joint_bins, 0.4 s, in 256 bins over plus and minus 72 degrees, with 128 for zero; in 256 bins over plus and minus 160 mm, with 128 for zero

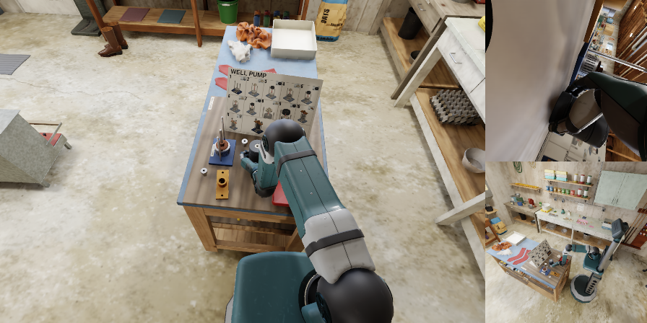R joints -20 81 96 -66 -73, 641 184 27, 84 -30 -44, 34 94 0, 63, tips 16 7 124, 21 85 125, 4 84 125. Torso joints 806. Base. Head 6 56. Camera 11 180 925, 56 6 -83, 10 -100 0

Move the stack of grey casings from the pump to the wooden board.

127 125 133 125 128 226 128 104 129 128 148 128 127 145 128 128 128 128 128 128 128
